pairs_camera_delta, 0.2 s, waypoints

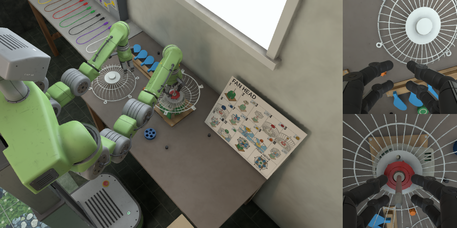R 4 -121 1493, 0 53 85, -77 54 -34, 35, tips 19 -26 147, 18 26 147, -18 26 146, -18 -26 147. L -234 -244 1564, 0 54 84, -37 -78 50, 20, tips 19 18 147, 18 -18 146, -18 -18 147, -18 18 147. Base. Camera 1350, 0 -54 -84

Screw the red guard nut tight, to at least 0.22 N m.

R: position x=-5 y=+6 z=-4 rotation rx=+0.0 ry=-15.3 rz=-24.1 grip=+1 thumb thumb_x=+0 thumb_y=+0 thumb_z=+0 index index_x=+0 index_y=+0 index_z=+0 middle middle_x=+0 middle_y=+0 middle_z=+0 ring ring_x=+0 ring_y=+0 ring_z=+0 | L: position x=+0 y=+0 z=+0 rotation rx=+0.1 ry=+0.0 rz=+0.0 grip=+1 index index_x=+0 index_y=+0 index_z=+0 middle middle_x=+0 middle_y=+0 middle_z=+0 ring ring_x=+0 ring_y=+0 ring_z=-1 | base forward=+0 left=+0 turn_left=+0.0
